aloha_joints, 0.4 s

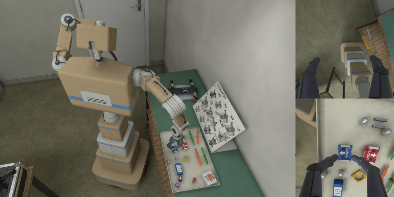R joints 70 142 -147 114 -20 -7 110, -138 -515 37, 0 0 -100, 47 -88 0, 34, tips 0 -26 146, 0 25 147. L joints 125 12 -117 99 -65 30 -94, 383 144 279, 0 0 -100, 0 -100 0, 126, tips 0 75 146, 0 -74 147. Torso joints 615. Base. Camera -814 -511 1293, 64 17 -75, 25 -97 -1
[2.181, 0.213, -2.050, 1.735, -1.141, 0.528, -1.648, 1.00, 0.000, 0.075, 0.146, 0.000, -0.074, 0.147, 1.225, 2.473, -2.560, 1.995, -0.351, -0.124, 1.925, 0.27, 0.000, -0.026, 0.146, 0.000, 0.025, 0.147, 0.615, 0.000, 0.000, 0.000]

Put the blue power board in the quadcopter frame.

[2.176, 0.212, -2.052, 1.736, -1.139, 0.524, -1.647, 1.00, 0.000, 0.075, 0.146, 0.000, -0.074, 0.147, 1.364, 2.523, -2.563, 1.941, -0.457, -0.160, 1.870, 0.27, 0.000, -0.026, 0.146, 0.000, 0.025, 0.147, 0.617, 0.000, 0.000, 0.001]
